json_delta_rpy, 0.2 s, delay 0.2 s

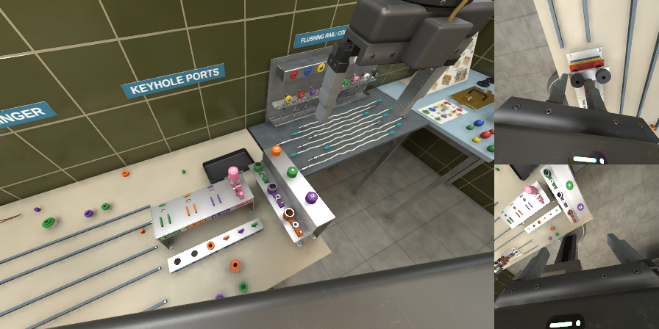R 327 -206 522, 0 0 -100, 0 -100 0, 110. L 39 567 102, 0 0 -100, 99 -12 0, 34. Base. Camera 124 -11 689, 61 -9 -79, -14 -99 0

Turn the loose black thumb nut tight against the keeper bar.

{"left": {"rotation": {"roll": 0.0, "pitch": 0.0, "yaw": 23.2}}}
